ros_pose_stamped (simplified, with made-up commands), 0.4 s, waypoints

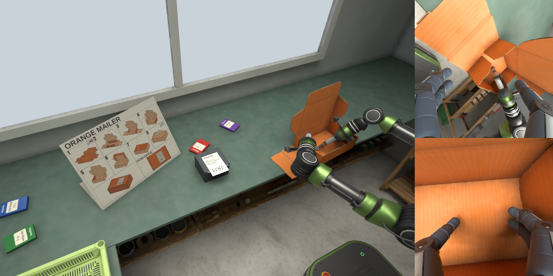R 554 -37 822, 43 -1 -90, 7 -100 5, 86, tips 0 -52 145, 12 50 147, -12 51 147. L 487 185 915, 31 -62 -72, 66 -40 63, 111, tips 0 65 145, 12 -64 147, -12 -63 146. Base. Camera 7 896 1685, 66 -31 -68, -43 -90 0
right_pose: {position: {x: 0.5536, y: -0.0373, z: 0.8219}, orientation: {x: 0.974, y: 0.041, z: 0.222, w: 0.017}}
right_gripper: {position: 0.0857}
right_thumb: {thumb_x: 0.0000, thumb_y: -0.0521, thumb_z: 0.1452}
right_index: {index_x: 0.0115, index_y: 0.0505, index_z: 0.1468}
right_middle: {middle_x: -0.0115, middle_y: 0.0510, middle_z: 0.1467}
left_pose: {position: {x: 0.4872, y: 0.1850, z: 0.9151}, orientation: {x: 0.838, y: 0.397, z: 0.006, w: 0.374}}
left_gripper: {position: 0.1112}
left_thumb: {thumb_x: 0.0000, thumb_y: 0.0648, thumb_z: 0.1453}
left_index: {index_x: 0.0115, index_y: -0.0638, index_z: 0.1469}
left_middle: {middle_x: -0.0115, middle_y: -0.0633, middle_z: 0.1464}
base: {forward: 0.0000, left: 0.0000, turn_left: 0.000}

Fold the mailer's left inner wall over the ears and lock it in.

right_pose: {position: {x: 0.5525, y: -0.0389, z: 0.8089}, orientation: {x: 0.975, y: 0.041, z: 0.216, w: 0.021}}
right_gripper: {position: 0.0858}
right_thumb: {thumb_x: 0.0000, thumb_y: -0.0525, thumb_z: 0.1459}
right_index: {index_x: 0.0115, index_y: 0.0508, index_z: 0.1468}
right_middle: {middle_x: -0.0115, middle_y: 0.0493, middle_z: 0.1479}
left_pose: {position: {x: 0.4273, y: 0.2676, z: 0.8552}, orientation: {x: 0.847, y: 0.377, z: 0.148, w: 0.344}}
left_gripper: {position: 0.1120}
left_thumb: {thumb_x: 0.0000, thumb_y: 0.0652, thumb_z: 0.1452}
left_index: {index_x: 0.0115, index_y: -0.0644, index_z: 0.1468}
left_middle: {middle_x: -0.0115, middle_y: -0.0639, middle_z: 0.1463}
